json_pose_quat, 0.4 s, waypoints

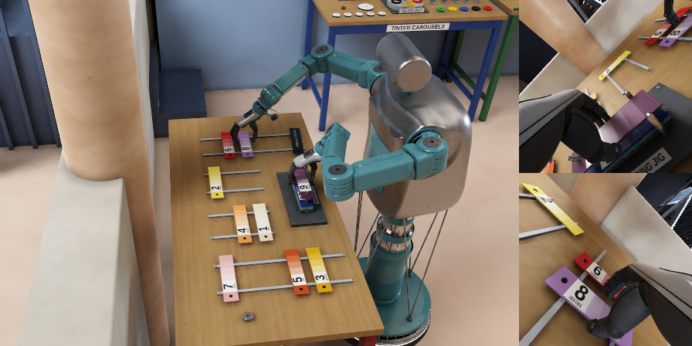R 560 -363 31, 0 0 -100, 100 0 0, 51, tips 15 14 124, 22 79 125, 4 80 126. L 400 -4 88, 0 0 -100, -100 0 0, 40, tips 15 -19 124, 21 -74 125, 4 -74 125. Base. Camera 822 1532 1333, -13 -78 -61, -99 15 2
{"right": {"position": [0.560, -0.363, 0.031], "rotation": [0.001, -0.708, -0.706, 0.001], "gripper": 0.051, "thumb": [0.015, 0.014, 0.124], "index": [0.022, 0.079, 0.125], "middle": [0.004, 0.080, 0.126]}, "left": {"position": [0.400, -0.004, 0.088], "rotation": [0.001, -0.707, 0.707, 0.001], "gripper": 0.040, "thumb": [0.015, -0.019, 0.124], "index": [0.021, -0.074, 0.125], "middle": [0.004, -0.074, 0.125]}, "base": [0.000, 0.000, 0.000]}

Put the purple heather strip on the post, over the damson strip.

{"right": {"position": [0.560, -0.364, 0.016], "rotation": [0.002, -0.708, -0.706, 0.000], "gripper": 0.052, "thumb": [0.015, 0.013, 0.124], "index": [0.021, 0.080, 0.125]}, "left": {"position": [0.400, -0.004, 0.055], "rotation": [0.001, -0.709, 0.705, 0.001], "gripper": 0.025, "thumb": [0.016, -0.035, 0.121], "index": [0.020, -0.063, 0.123], "middle": [0.004, -0.069, 0.124]}}
